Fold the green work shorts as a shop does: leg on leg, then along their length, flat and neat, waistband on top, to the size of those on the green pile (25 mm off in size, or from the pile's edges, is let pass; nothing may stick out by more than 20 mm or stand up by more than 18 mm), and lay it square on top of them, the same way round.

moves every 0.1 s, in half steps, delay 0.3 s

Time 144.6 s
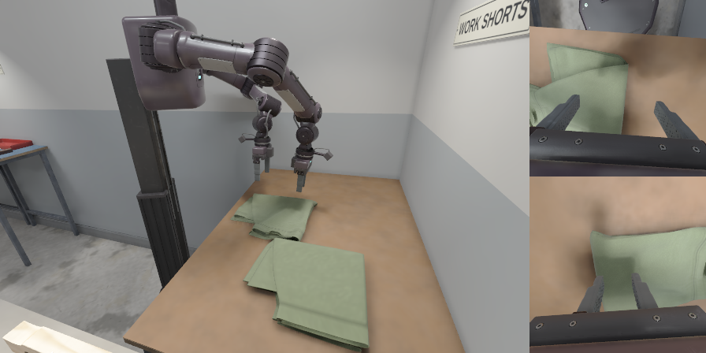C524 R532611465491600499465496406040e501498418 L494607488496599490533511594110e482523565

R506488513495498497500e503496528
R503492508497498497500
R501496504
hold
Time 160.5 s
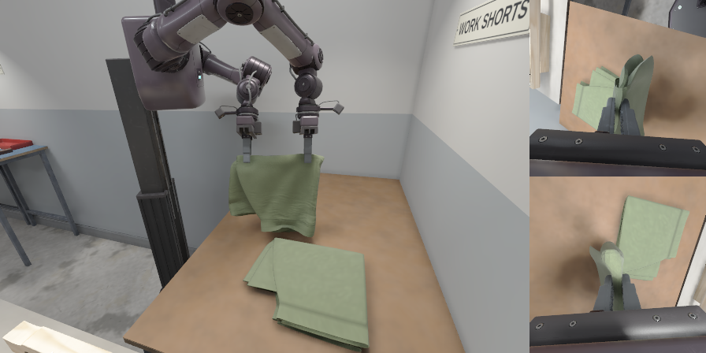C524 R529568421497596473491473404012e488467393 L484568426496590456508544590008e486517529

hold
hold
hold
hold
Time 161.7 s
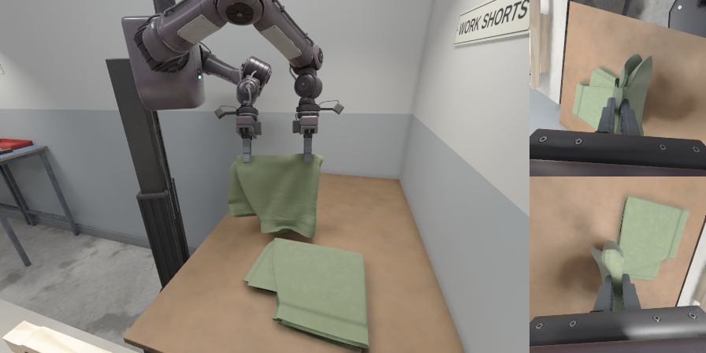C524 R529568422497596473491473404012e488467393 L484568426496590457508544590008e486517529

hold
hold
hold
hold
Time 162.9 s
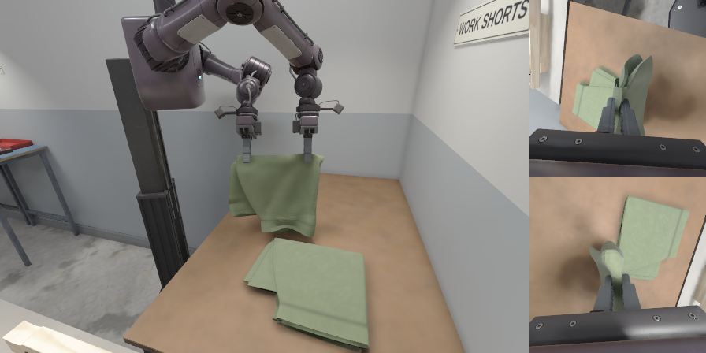C524 R529568422497596473491473404012e488467393 L484568426496590457508544590008e486517529

B505488493
B509479487
B513471482
B516464478
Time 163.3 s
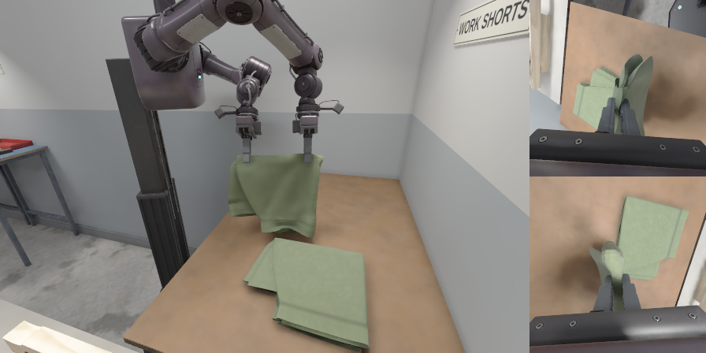C524 R529568421497596472491472404012e488467392 L484568425496590456509544589008e486517528

B518459474
B519454471
B520450469
B521448468
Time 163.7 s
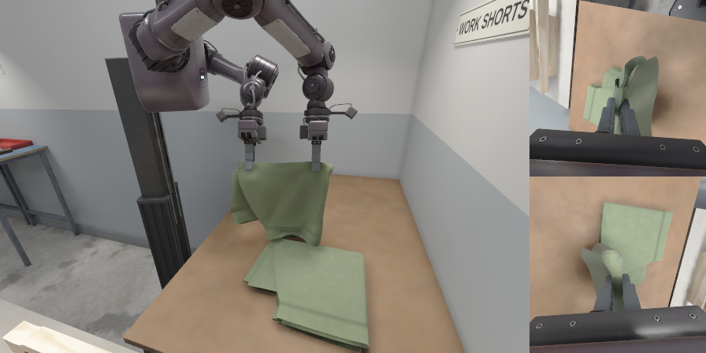C524 R533568400495596473485472405012e489467376 L487568407493590457514544589008e494517512

B522448467
B522448467
B521451468
B519454471
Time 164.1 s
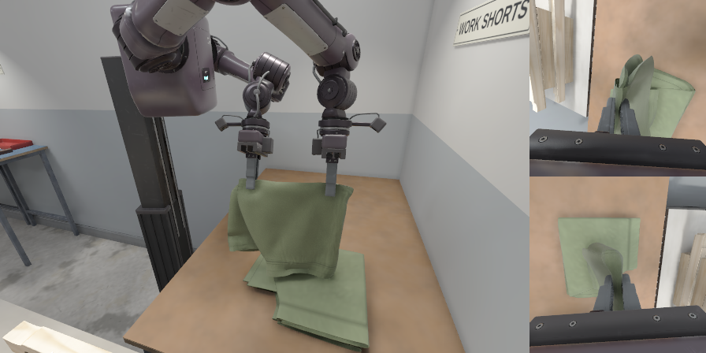C524 R533568365493596474476473407012e488467348 L489568377489590458523544587008e506517482

B518458474
B515463477
B512471481
B510478486
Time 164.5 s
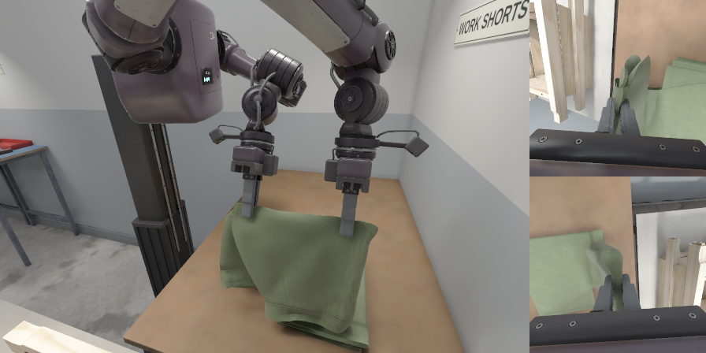C524 R532568332490596475467473410012e485466319 L489568348485590459531544584008e516517451

B507486491
hold
hold
hold
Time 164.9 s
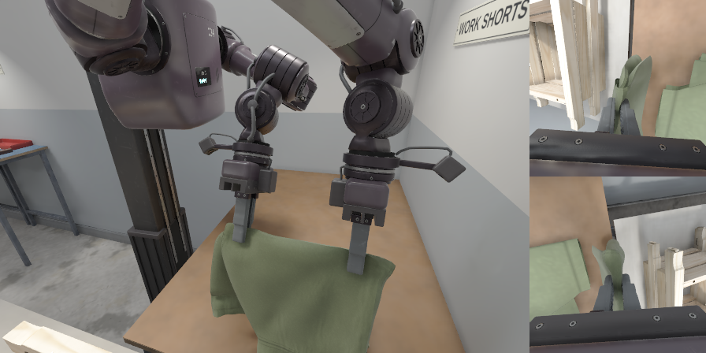C524 R529568314489596475462473412012e481466301 L487568332483590460536543583008e520517431

hold
hold
hold
hold
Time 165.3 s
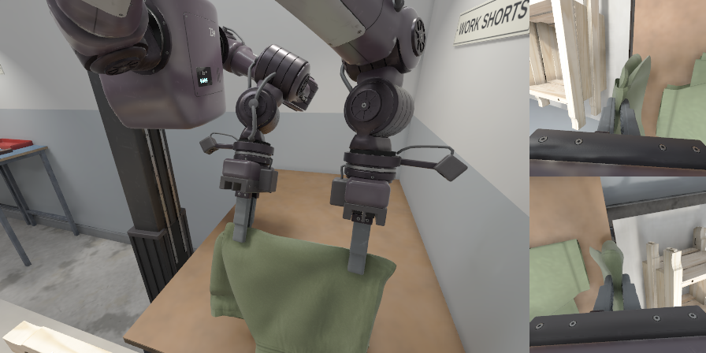C524 R529568315489596475462472412012e481466300 L487568333483590460536544582008e521517430

hold
hold
hold
hold
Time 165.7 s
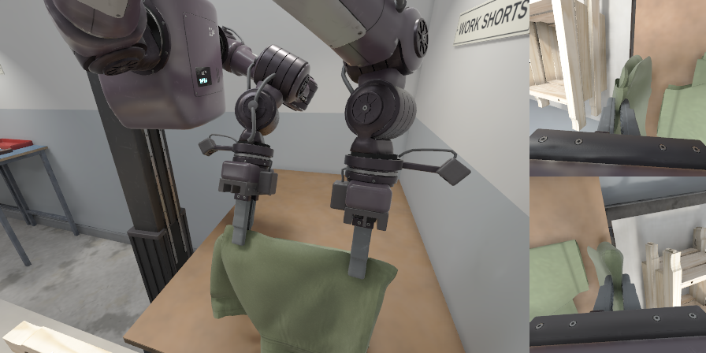C524 R529568313489596475462473412012e481467299 L487568331483590460536543583008e521517429

hold
hold
hold
hold
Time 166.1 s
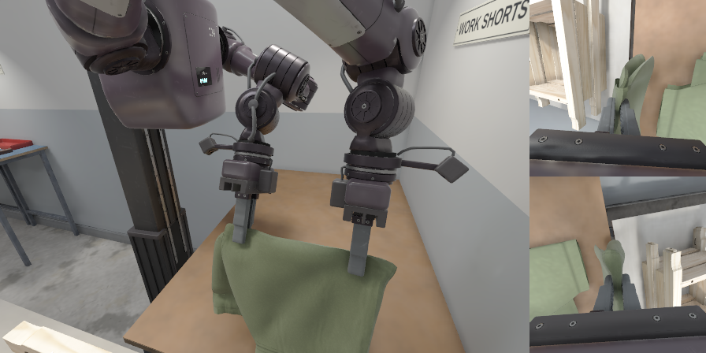C524 R529568314489596475462473412012e481466299 L487568332483590460536544583008e521517429

hold
hold
hold
hold
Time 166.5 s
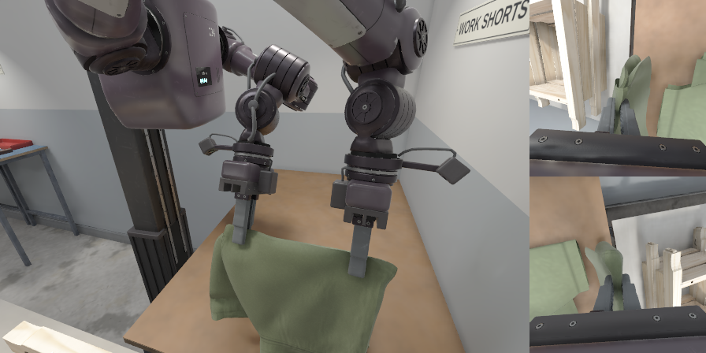C524 R529568314489596475462473412012e481467299 L487568332483590460536544583008e521517429

hold
hold
hold
hold
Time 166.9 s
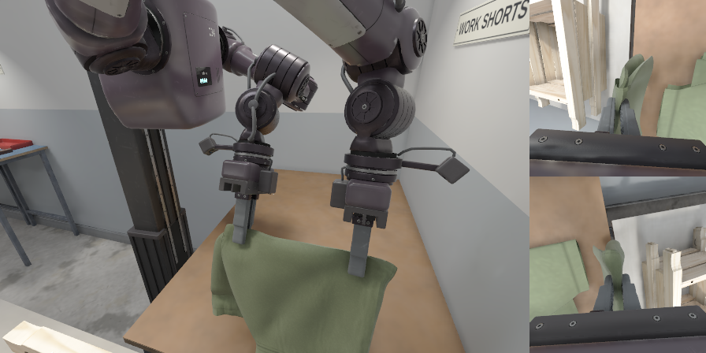C524 R529568314489596475462473412012e481467299 L487568332483590460536544583008e521517429

hold
hold
hold
hold
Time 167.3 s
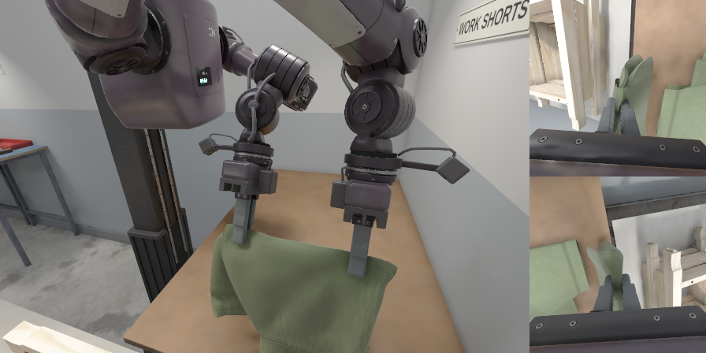C524 R529568314489596475462473412012e481467299 L487568332483590460536544583008e521517429

hold
hold
hold
hold
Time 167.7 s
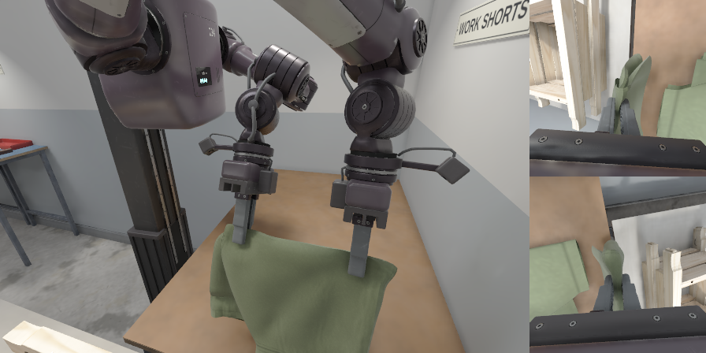C524 R529568314489596475462473412012e481467299 L487568332483590460536544583008e521517429

hold
hold
hold
hold
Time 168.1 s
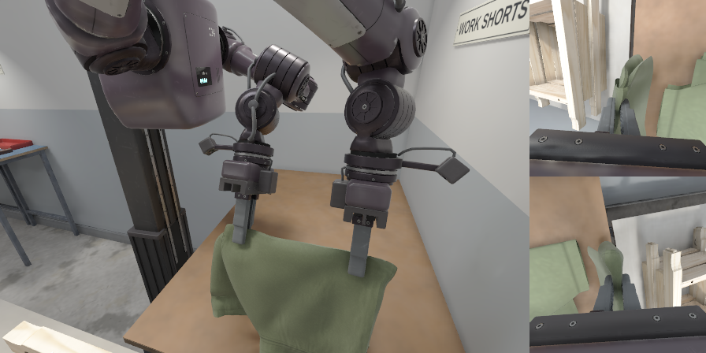C524 R529568314489596475462473412012e481467299 L487568332483590460536544583008e521517429

hold
hold
hold
hold
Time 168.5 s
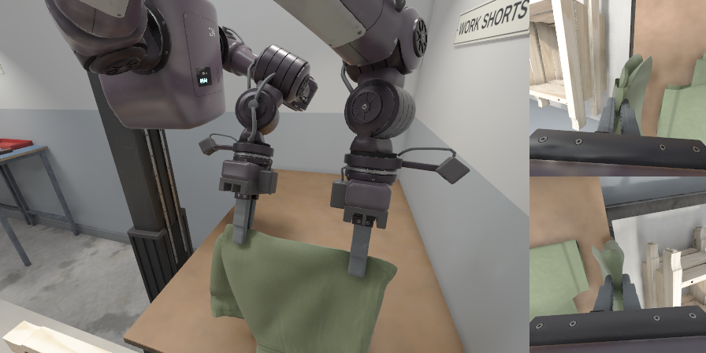C524 R529568314489596475462473412012e481467299 L487568332483590460536544583008e521517429

hold
hold
hold
hold
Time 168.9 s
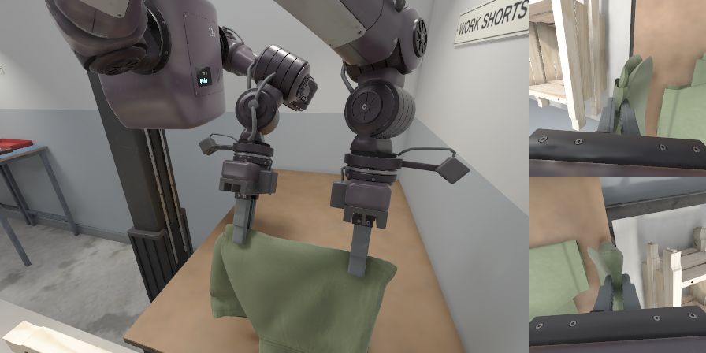C524 R529568314489596475462473412012e481467299 L487568332483590460536544583008e521517429

hold
hold
hold
hold
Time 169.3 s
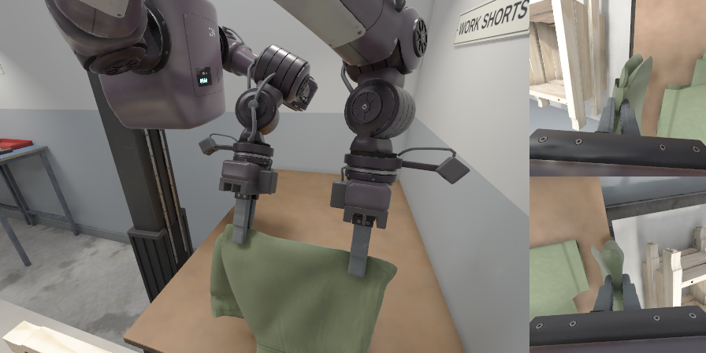C524 R529568314489596475462473412012e481467299 L487568332483590460536544583008e521517429

hold
hold
hold
hold
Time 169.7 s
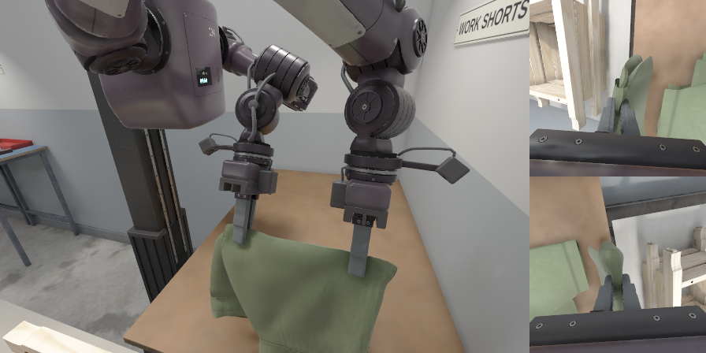C524 R529568314489596475462473412012e481467299 L487568332483590460536544583008e521517429

hold
hold
hold
hold
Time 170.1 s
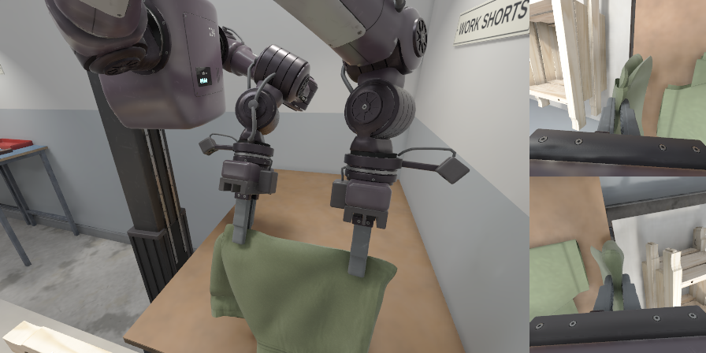C524 R529568314489596475462473412012e481467299 L487568332483590460536544583008e521517429

hold
hold
hold
hold
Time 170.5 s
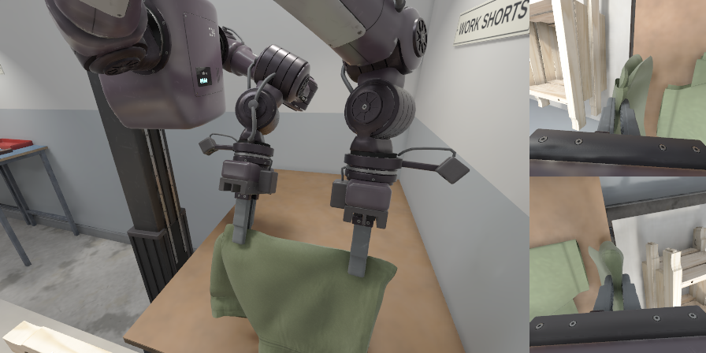C524 R529568314489596475462473412012e481467299 L487568332483590460536544583008e521517429

hold
hold
hold
hold
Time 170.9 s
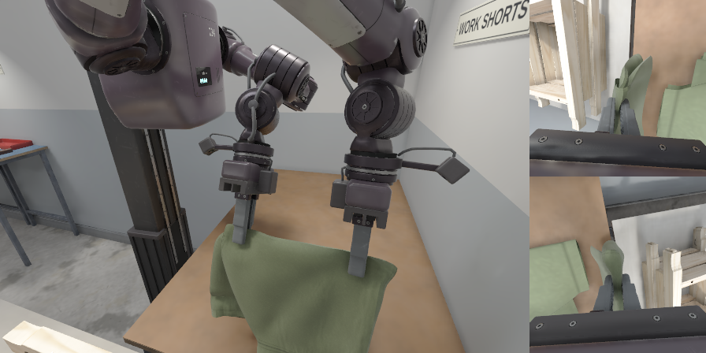C524 R529568314489596475462473412012e481467299 L487568332483590460536544583008e521517429

hold
hold
hold
hold
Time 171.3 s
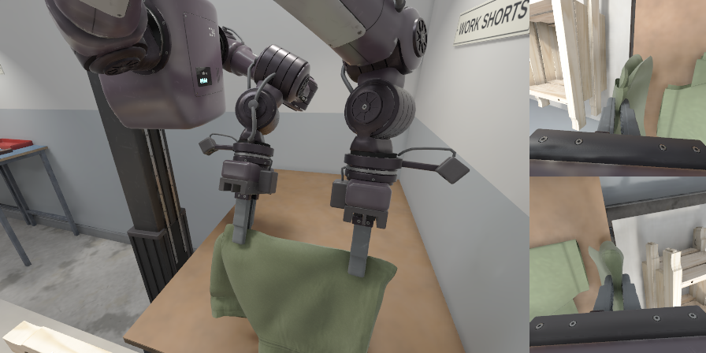C524 R529568314489596475462473412012e481467299 L487568332483590460536544583008e521517429

hold
hold
hold
hold
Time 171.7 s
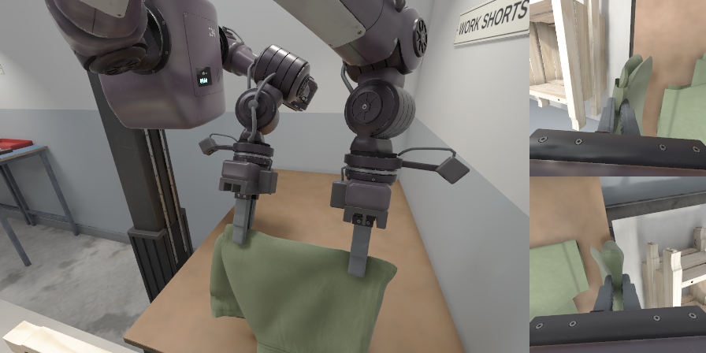C524 R529568314489596475462473412012e481467299 L487568332483590460536544583008e521517429

hold
hold
hold
hold
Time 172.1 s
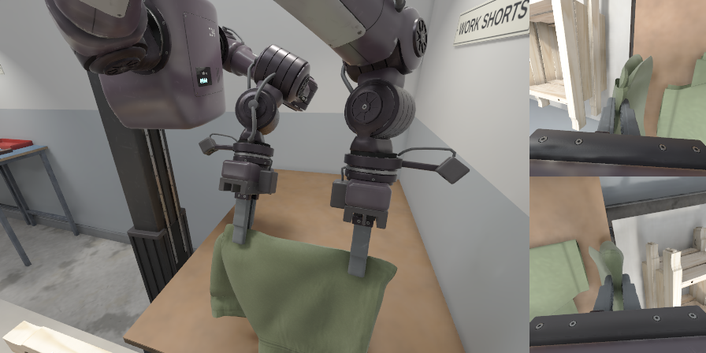C524 R529568314489596475462473412012e481467299 L487568332483590460536544583008e521517429

hold
hold
R497506503e503510501 L499506503e499506498
R497518503e503524501 L499520503e499520498
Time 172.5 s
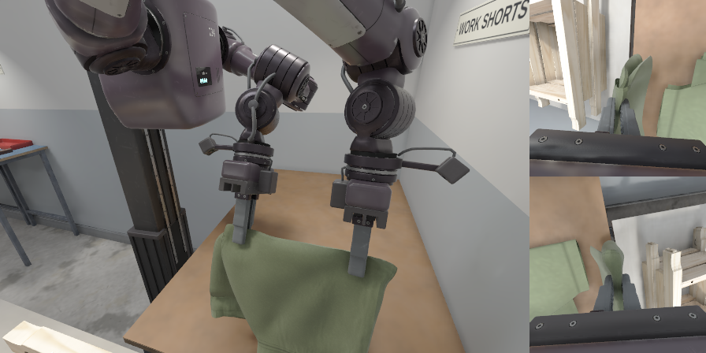C524 R529568314489596475462473412012e481467299 L487568332483590460536544583008e521517429

R499528503e503534503 L497528503e499530498
R499526503e503532503 L497526503e499530498
R499514503 L499514503e499518498
hold
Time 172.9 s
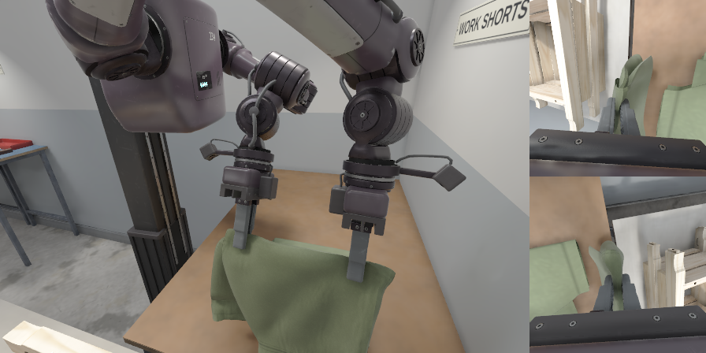C524 R529571314489596475462473412012e481469299 L487572332483590460536544583008e521519429

hold
R497498503
hold
hold
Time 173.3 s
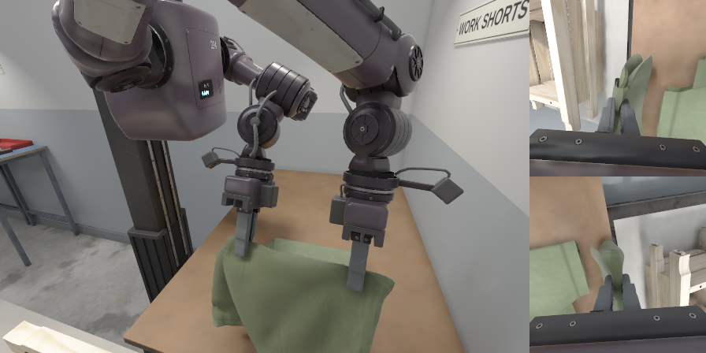C524 R529574314489596475462473412012e481473299 L487574332483590460536544583008e521523429

hold
hold
R501498508 L501500510
R504500513 L503502516
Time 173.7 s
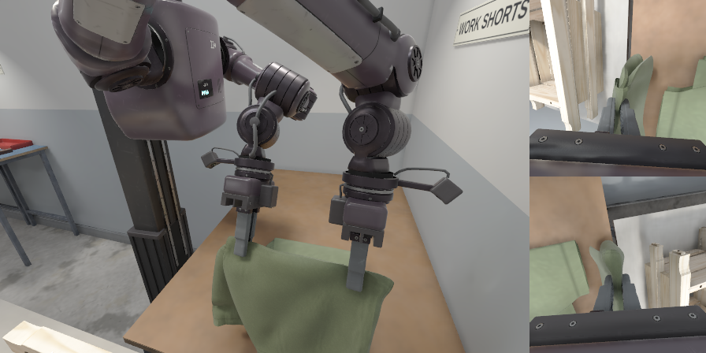C524 R529574314489596475462473412012e481473299 L487574332483590460536544583008e521523429

R506502517 L504502518
R506502519 L506502519
R506502517 L504504518
R505502515 L503504516
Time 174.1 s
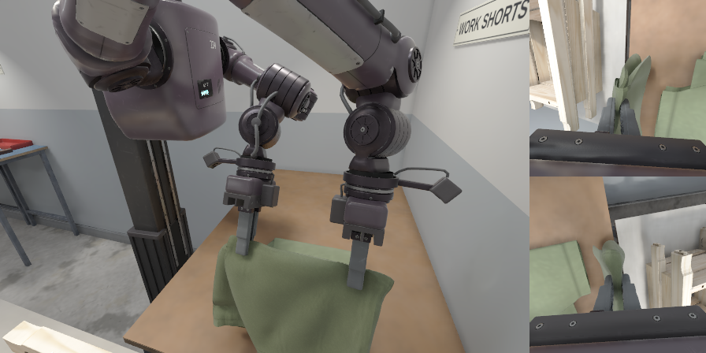C524 R530575315489596475462473412012e482473300 L488575333483590460536544582008e521524430

R502504512499500498500 L503504514
R502504512 L502506512
R502506512500498500500 L501508510
R503510509 L501510510
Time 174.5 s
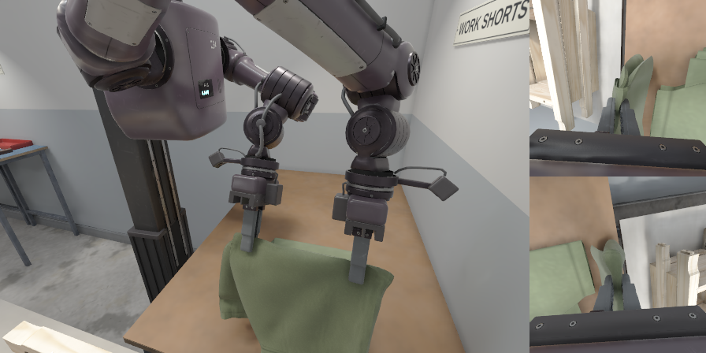C524 R531576318489596475462473412012e484474302 L489576337483590460536544583008e522525433

R503514509 L501514508500498500500
R501516508 L501516508
R501516508 L499516509
R501516508 L499516509
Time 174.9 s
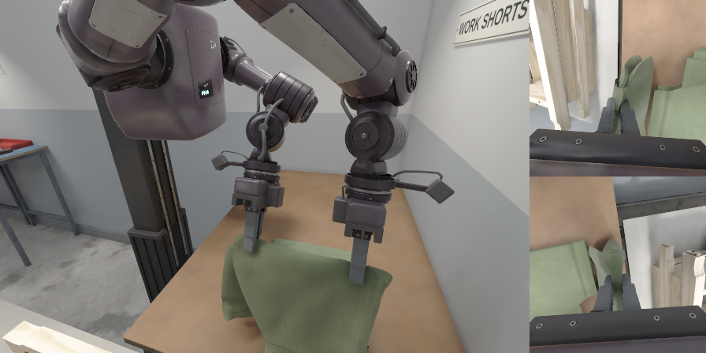C524 R532579320489596475462473411012e486475303 L490579338483590460536544583008e523526435

R501514508 L501516508
R501514508499498498500 L501516508
R501514510 L499514509498498501500
R501512510 L499512509
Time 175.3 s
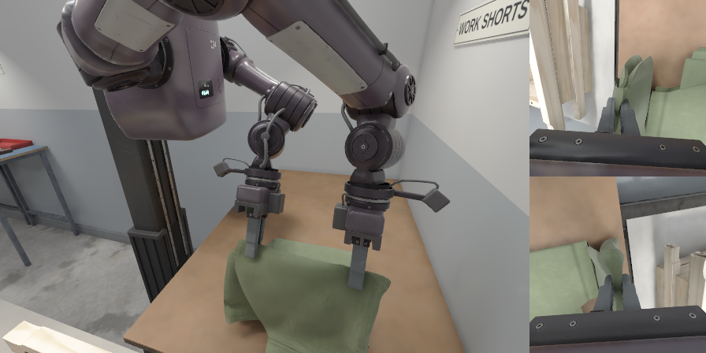C524 R533583321489596475463473411012e488477304 L490583339483590460535543583008e523528437

R502508512 L501508510
R503504514 L502506512
R503502516 L501504516
R502502518500498500500 L502502518
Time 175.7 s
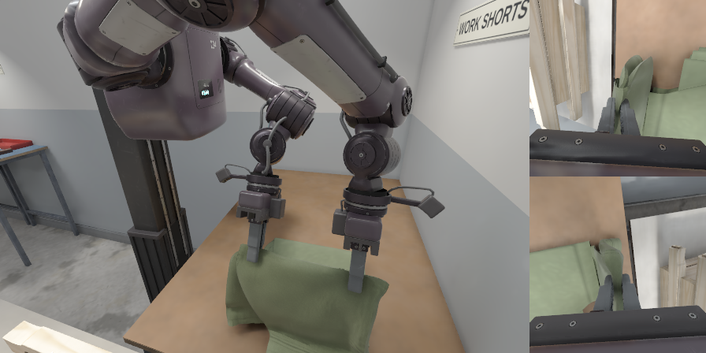C524 R533586323490596475463473411012e490479305 L491586341483590459534544583008e522530440

R503502520 L503502520502498499500
R505502521 L503502520
R506502523 L505502521
R506500525 L506502523
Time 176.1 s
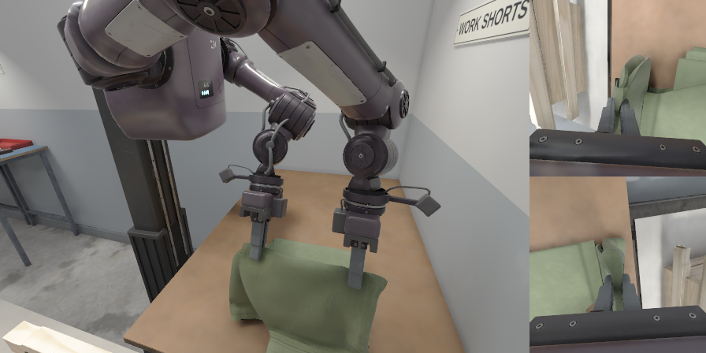C524 R534587326490596475464473411012e492480307 L492588344484590459534544583008e523531443

R507500527 L504500526502500499500
R504498526500498500500 L505500528e510494518
R501498516e511498515 L504498518
R500498506
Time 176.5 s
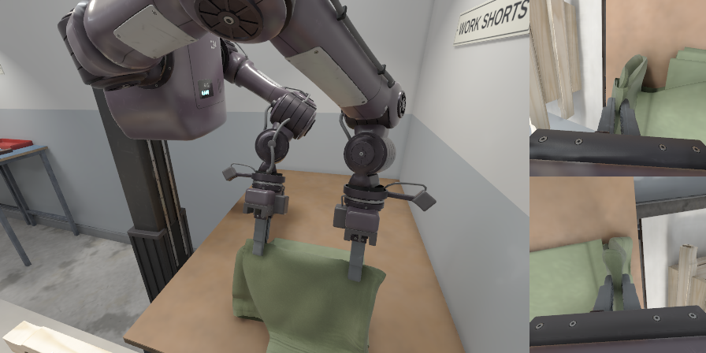C524 R536588331490596475464473411012e494481310 L493588348484590460534543584008e524532446

L496498501
hold
hold
hold
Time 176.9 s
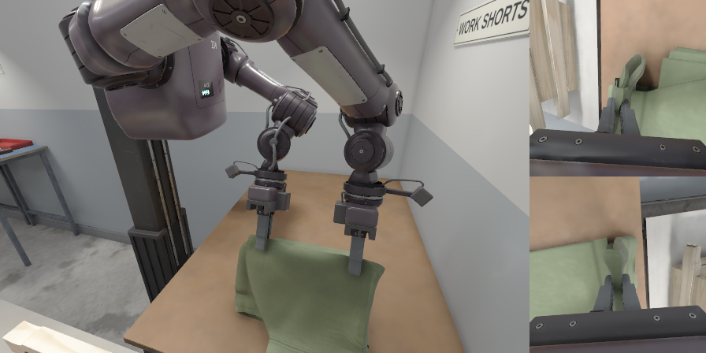C524 R537588334490596475465473411012e496481312 L495588351484591461534542584008e525531449

hold
hold
hold
hold
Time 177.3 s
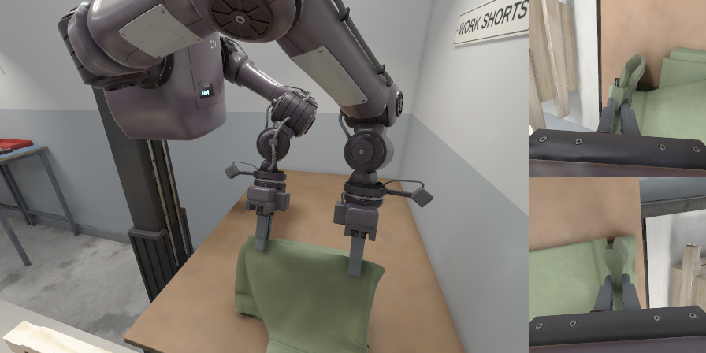C524 R537588334490596475465473410012e496481312 L494588351485591461534542584008e525531449

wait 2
R501498510 L501500510
R503500516 L503502516
R504504520 L503504520500498500500
R505504521 L503504522
R504504524 L503506522
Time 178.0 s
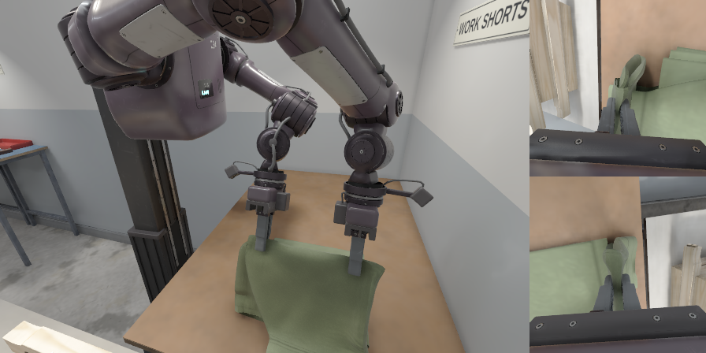C524 R537588334490596475465473410012e497481313 L495589351485591461534542584008e525532449

R504506526500498500500 L503506522
R506506525 L506508525502500499500
R507508527 L506508525
R507510527 L507510527
